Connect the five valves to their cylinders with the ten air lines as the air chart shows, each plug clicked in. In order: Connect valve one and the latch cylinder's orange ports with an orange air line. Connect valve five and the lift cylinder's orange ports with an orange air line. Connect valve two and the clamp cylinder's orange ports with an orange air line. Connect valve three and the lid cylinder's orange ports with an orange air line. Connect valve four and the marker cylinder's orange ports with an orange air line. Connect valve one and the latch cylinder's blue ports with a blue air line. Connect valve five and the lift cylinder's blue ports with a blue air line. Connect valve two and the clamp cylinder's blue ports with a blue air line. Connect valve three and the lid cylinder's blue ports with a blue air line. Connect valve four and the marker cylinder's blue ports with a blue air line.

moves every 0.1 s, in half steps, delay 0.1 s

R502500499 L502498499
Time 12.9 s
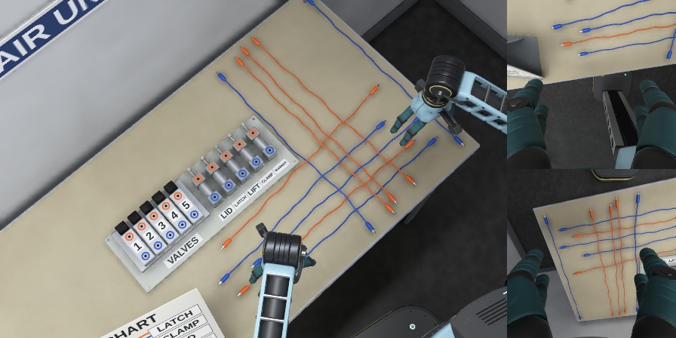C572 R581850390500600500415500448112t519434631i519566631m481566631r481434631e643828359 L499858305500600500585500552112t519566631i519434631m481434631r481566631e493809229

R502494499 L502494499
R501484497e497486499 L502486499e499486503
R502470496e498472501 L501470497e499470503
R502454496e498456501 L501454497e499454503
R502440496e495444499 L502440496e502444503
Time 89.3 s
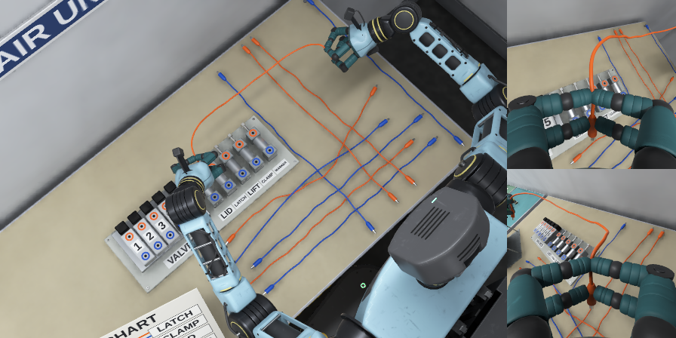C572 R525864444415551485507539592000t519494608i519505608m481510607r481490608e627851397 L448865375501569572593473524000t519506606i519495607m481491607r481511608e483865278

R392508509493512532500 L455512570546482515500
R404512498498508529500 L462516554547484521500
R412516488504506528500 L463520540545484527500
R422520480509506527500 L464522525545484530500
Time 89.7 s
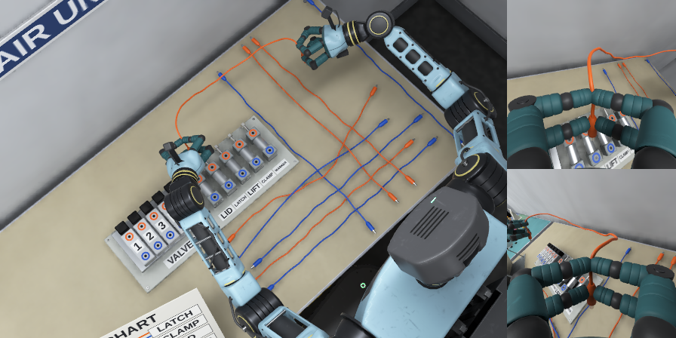C572 R508866446407535488505544590000t519494608i519505608m481510607r481490608e612859397 L440866387490549586593474526000t519506606i519495607m481491607r481511608e487867282

R428524475509508525500 L465524511542482529500
R433526464511510524500 L464528498540478530500
R438528457512510521500 L463530484539476528500
R441532446515512519500 L461532469537470527500
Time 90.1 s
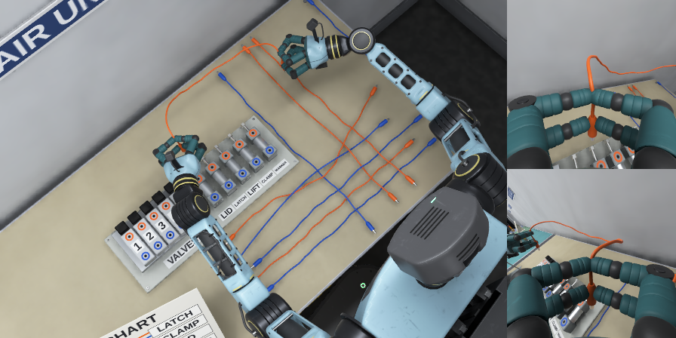C572 R495869442403522493503540592000t519494608i519506608m481510607r481490608e604865393 L434870390475526593594482530000t519505606i519495607m481491607r481511608e493872279

R441534437515514519500 L462534457533466525500
R440538428519516517500 L459538445528462525500
R441540421519518517500 L459542436525460523500
R440542415521520513500 L455544426519456521500
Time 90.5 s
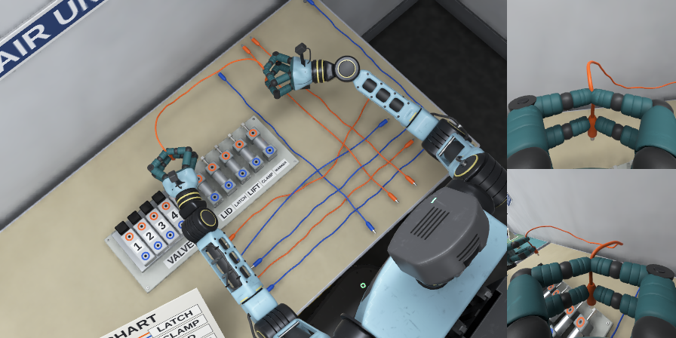C572 R487874434401514501506533594000t519494608i519506608m481509607r481490608e601873385 L428874385459506591590488542000t519505606i519495607m481491607r481511608e497877274

R438544409523520512500 L453546418514454517500
R435544403524522509500 L448546414508452514500
R433546403525522507500i500483484m500484486r500518484 L445546409502450508500
R430546402524522505500t500511490i500484485m500485487r500517485 L443548408495450503500
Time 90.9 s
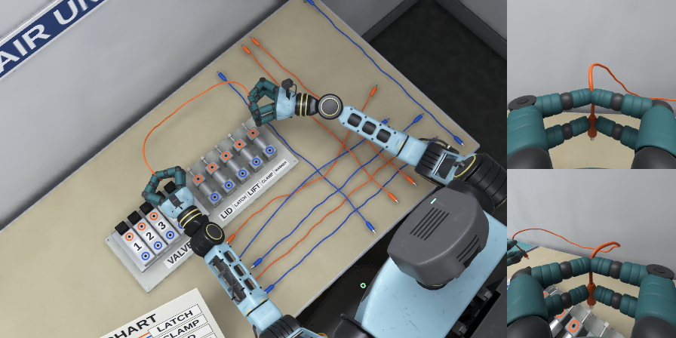C572 R475882419401505515516520597000t519494608i519505608m481509607r481490608e596880373 L418882371435493576576493564000t519505606i519495607m481491607r481511608e500880269

R429548405522522501500t500509492i500487488m500487490r500514488 L440552408490448499500
R425548405521522500500t500509493r500513490e444502463 L437554407486448496500
R421550407520524498500t500510492i500486488e439490491 L436556408485450495500t500490492
R421552411518522499500m500486489r500514489e430480499 L433556412485456495500
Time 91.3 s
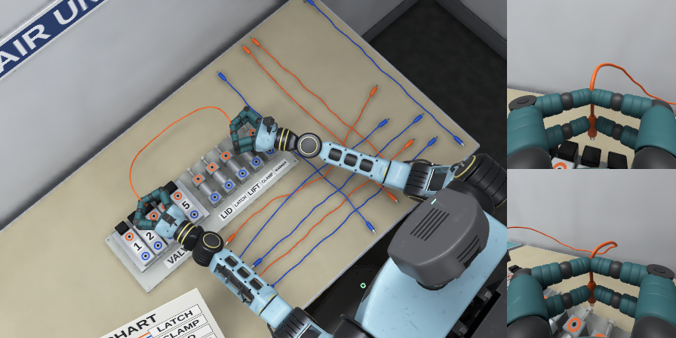C572 R462890404404501528528509596000t519494608i519506608m481509608r481491607e588883362 L407890355417496555555496583000t519505606i519495607m481491607r481511608e509882273

R427556417515520498500i500485487m500486488e417476488 L434556418488464495500
R440544431t500511491i500485486m500485487r500515488 L445546432492476498500
R456530447506506499500i500484486m500484486r500515487 L459532449
R477516467i500484485 L478518469
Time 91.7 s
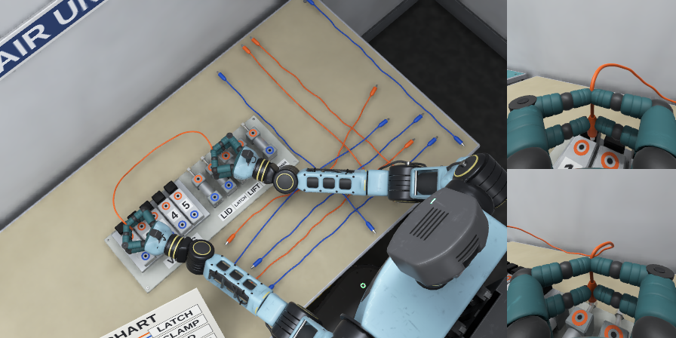C572 R451899391407499537537501593000t519494608i519506608m481510608r481492607e577880361 L396899342408500539539501592000t519505606i519495607m481491607r481511608e507880276

Rt500512490m500483485r500516486
R500500496500500500500i500483484m500483484
Rt500512489i500483483r500517485
Ri500482483m500482483
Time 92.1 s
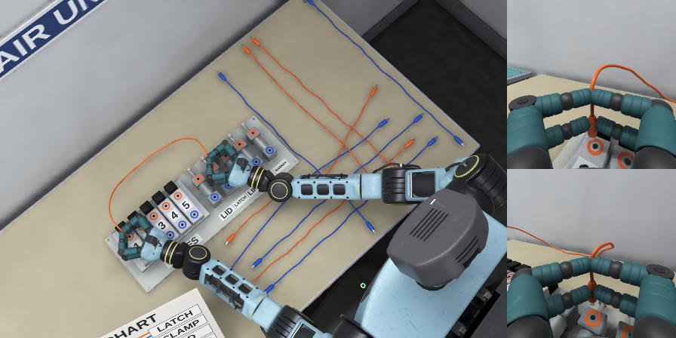C572 R448900388408499538538500592000t519494608i519506608m481510608r481492607e572878360 L394901339407500538538501593000t519505606i519495607m481491607r481511608e504880274

Rr500517484
hold
Rt500513489
R505500501 L504496500
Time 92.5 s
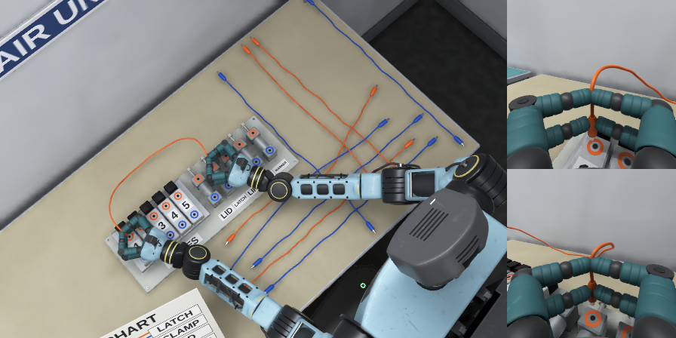C572 R448900388407499538538500593000t519494608i519505608m481510608r481492608e572878360 L394901339407501538538501593000t519505606i519495607m481491607r481511608e504880274

L505496501
hold
hold
hold
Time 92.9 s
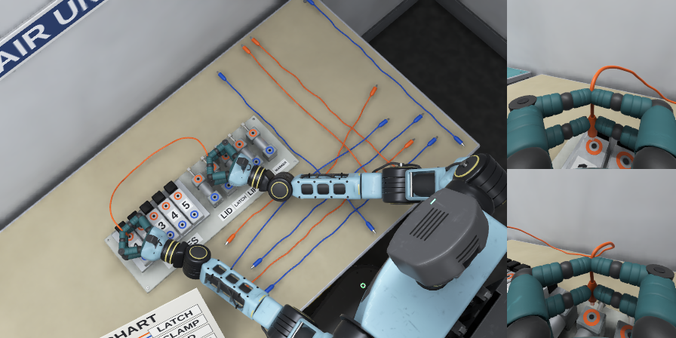C572 R449900389407499538538500593000t519495608i519506608m481510608r481492608e573878360 L394901340407501538538501593000t519505606i519495607m481491607r481511608e505880275

R505500497 L503500501
R507504496499500498500 L504502502
R509508495 L504504502497502499500
R509510495499502498500 L504506502
R507512496 L503508501
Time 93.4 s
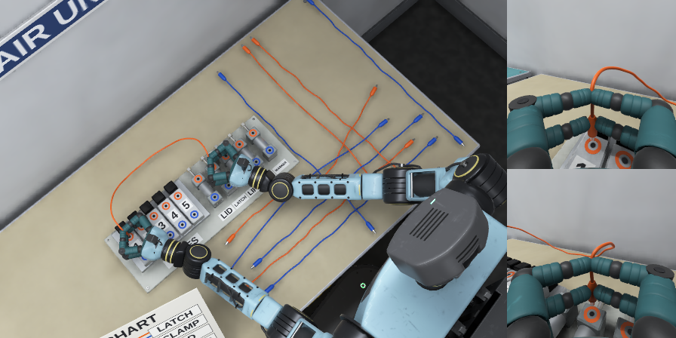C572 R449901388407500538538500593000t519495608i519506608m481510608r481492608e573879360 L394901340407501538538502593000t519505606i519495607m481491607r481511608e504880275

R505512497 L503512501
R502512499 L502512499
R502512499 L502512499
R501512502 L502512499
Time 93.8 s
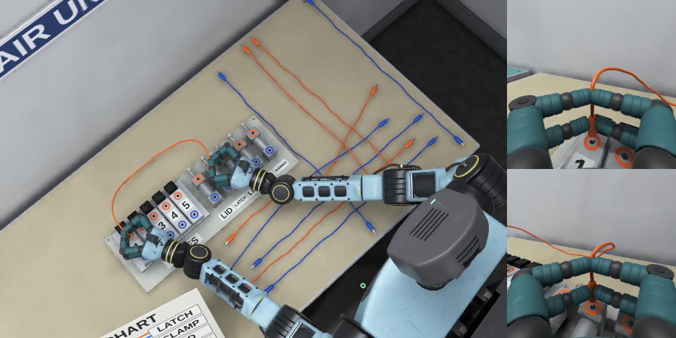C572 R450904388408500539539500592000t519495608i519506608m481510608r481492608e573879359 L394903340408501538538502592000t519505606i519495607m481491607r481511608e503879274

R502512499 L502512499
hold
hold
R503502501
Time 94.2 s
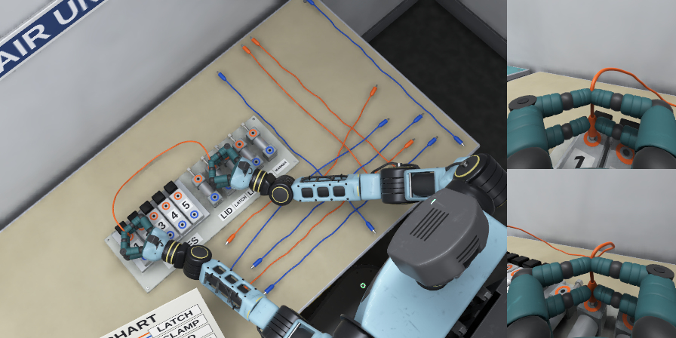C572 R449905388408500539539500592000t519495608i519506608m481510608r481492608e572878360 L394905340408501538538502592000t519505606i519495607m481491607r481511608e502879274

hold
hold
hold
R502494499
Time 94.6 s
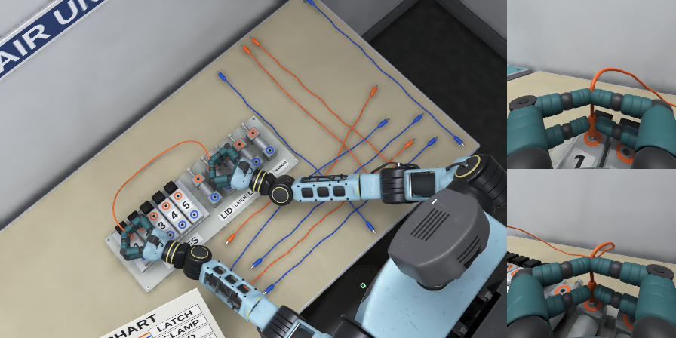C572 R449906388408500539539500592000t519495608i519506608m481510608r481492608e571878360 L394905340408501538538502592000t519505606i519495607m481491607r481511608e501879274

R503486498
R503478498
R503474498
R503476501
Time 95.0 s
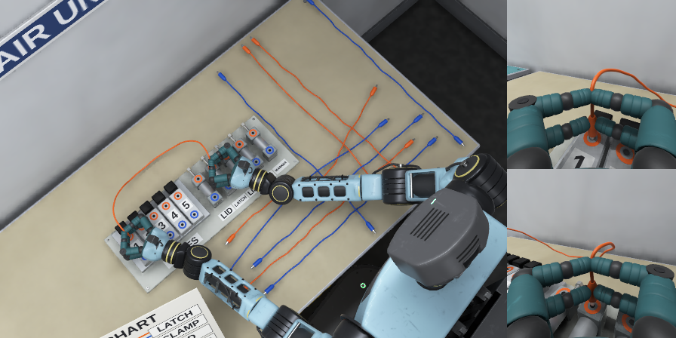C572 R450904388408500539539500592000t519495608i519506608m481510608r481492608e572878359 L394905340408501538538502592000t519505606i519495607m481491607r481511608e502879274

R503478501
hold
hold
hold
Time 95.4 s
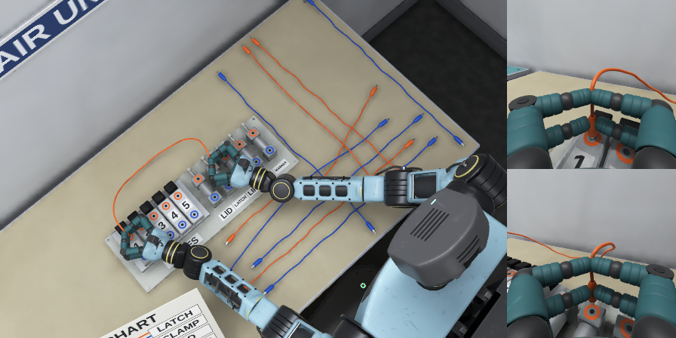C572 R450901388408500539539500592000t519495608i519506608m481510608r481492608e574879358 L394905340408501538538502592000t519505606i519495607m481491607r481511608e502879274

hold
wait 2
R500504500
R499512498
R499516498501498497500
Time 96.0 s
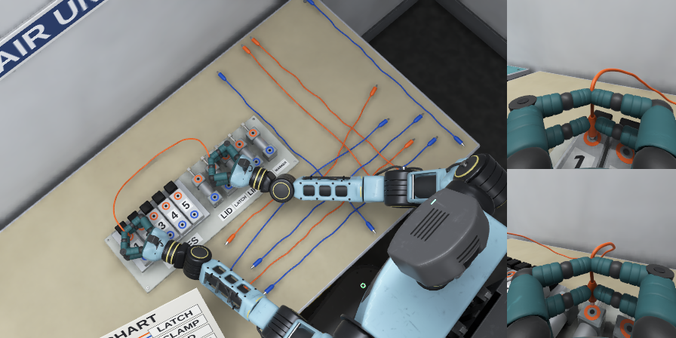C572 R450901388408500539539500592000t519495608i519506608m481510608r481492608e574879358 L394905340408501538538502592000t519505606i519495607m481491607r481511608e502879274

R502516499
R502514499
R502512499500500500500
R502512499
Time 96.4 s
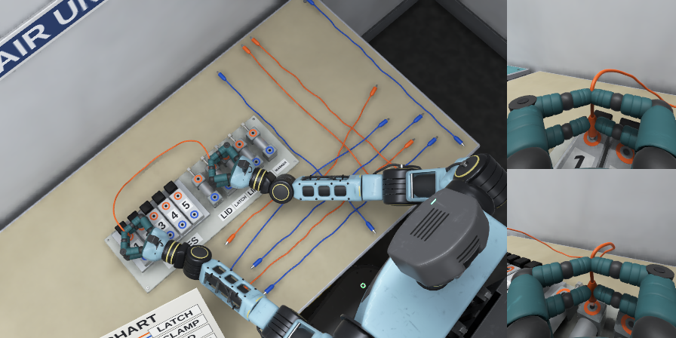C572 R449904388408501538538500592000t519495608i519506608m481510608r481492608e573879359 L394905340408501538538502592000t519505606i519495607m481491607r481511608e502879274

R500512500
hold
hold
hold
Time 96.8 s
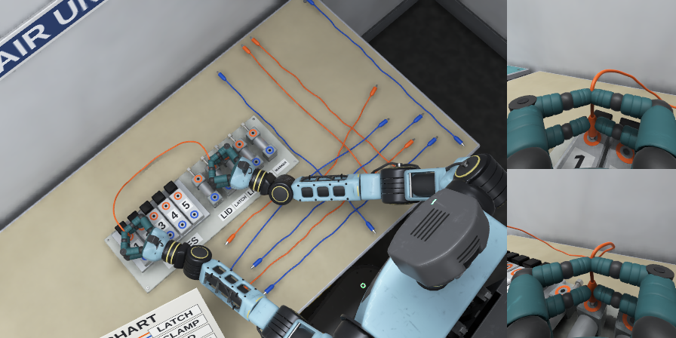C572 R449905388408501538538500592000t519495608i519506608m481510608r481492608e572878360 L394905340408501538538502592000t519505606i519495607m481491607r481511608e502879274

hold
R502494499
R503488498
R503480498
R503474498
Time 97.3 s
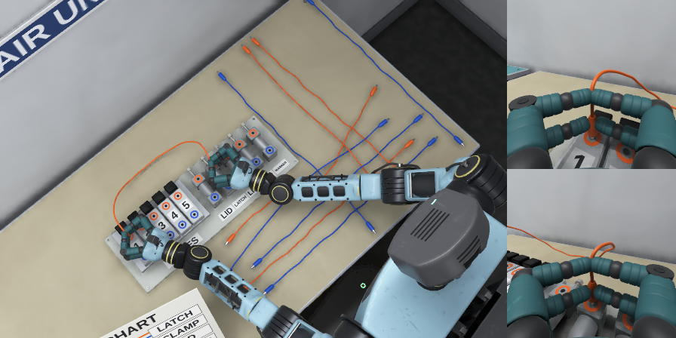C572 R449905388408501538538500592000t519495608i519506608m481510608r481492608e572878360 L394905340408501538538502592000t519505606i519495607m481491607r481511608e501879274

R503474498
R503478501
R502484499
hold
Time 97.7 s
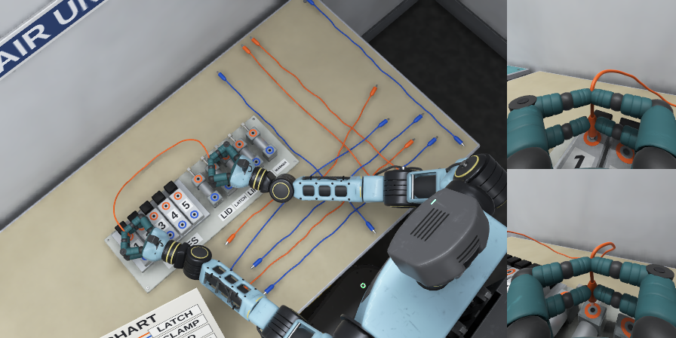C572 R449902388408501538538500592000t519495608i519506608m481510608r481492608e574879358 L394905340408501538538502592000t519505606i519495607m481491607r481511608e502879274

hold
R502498499
hold
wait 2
R502506499
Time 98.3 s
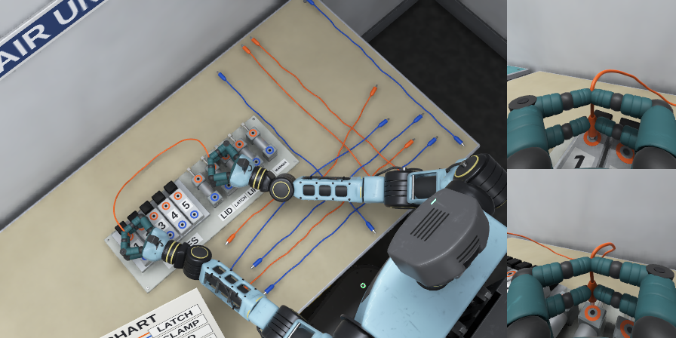C572 R449901388408501538538500592000t519495608i519506608m481510608r481492608e574880358 L394905340408501538538502592000t519505606i519495607m481491607r481511608e502879274

R502514499499500503500
R502518499
R503516501
R503514501
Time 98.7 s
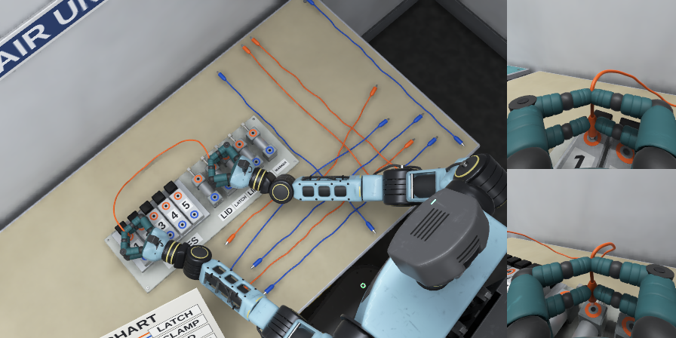C572 R449903388408500538538500592000t519495608i519506608m481510608r481492608e573879359 L394905340408501538538502592000t519505606i519495607m481491607r481511608e502879274

R502514499
R502512499
R502512499
R502508499
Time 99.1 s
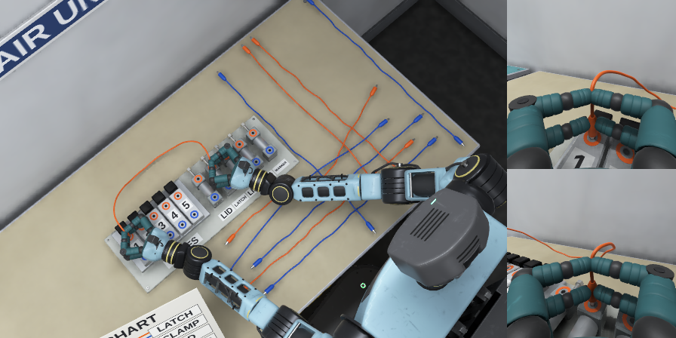C572 R449905388408500538538500592000t519495608i519506608m481510608r481492607e572878360 L394905340408501538538502592000t519505606i519495607m481491607r481511608e502879274

hold
hold
hold
R502494499
R502488499
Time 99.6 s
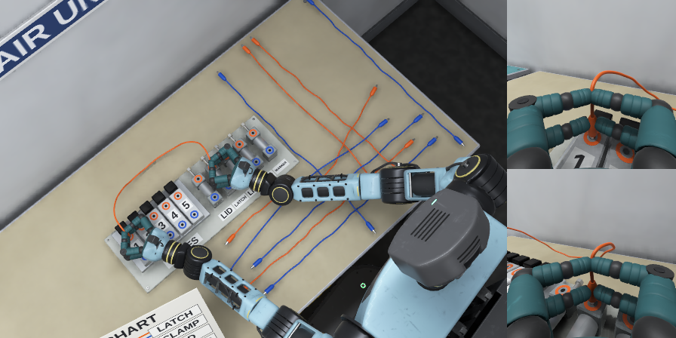C572 R449906388408500538538500592000t519495608i519506608m481510608r481492608e571878360 L394905340408501538538502592000t519505606i519495607m481491607r481511608e501879274

R502480499
R503476498
R503476498
R502476499
